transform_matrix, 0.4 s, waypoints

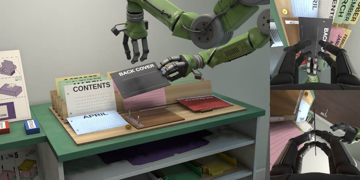R 460 155 991, 0 99 -14, -52 12 85, 0, tips 18 -5 146, 18 6 146, -18 6 145, -18 -5 145. L 436 283 1067, 32 -14 -94, 95 5 32, 17, tips 18 17 146, 18 -17 147, -18 -17 146, -18 17 146. Base. Camera -642 802 1257, 87 -42 -25, -44 -90 -3
right matrix: -0.857 -0.516 -0.001 0.460 -0.075 0.123 0.990 0.155 -0.510 0.848 -0.145 0.991; gripper: 0.000; thumb: 0.018 -0.005 0.146; index: 0.018 0.006 0.146; middle: -0.018 0.006 0.145; ring: -0.018 -0.005 0.145
left matrix: -0.002 0.947 0.320 0.436 0.990 0.048 -0.135 0.283 -0.143 0.317 -0.938 1.067; gripper: 0.017; thumb: 0.018 0.017 0.146; index: 0.018 -0.017 0.147; middle: -0.018 -0.017 0.146; ring: -0.018 0.017 0.146
base: 0.000 0.000 0.000

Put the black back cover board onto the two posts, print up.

right matrix: -0.976 -0.219 0.001 0.428 -0.030 0.140 0.990 0.135 -0.217 0.966 -0.143 0.949; thumb: 0.018 0.026 0.124; index: 0.018 -0.038 0.110; middle: -0.018 -0.036 0.111; ring: -0.018 0.035 0.112
left matrix: -0.002 0.947 0.321 0.436 0.990 0.048 -0.135 0.283 -0.143 0.317 -0.938 1.067; gripper: 0.018
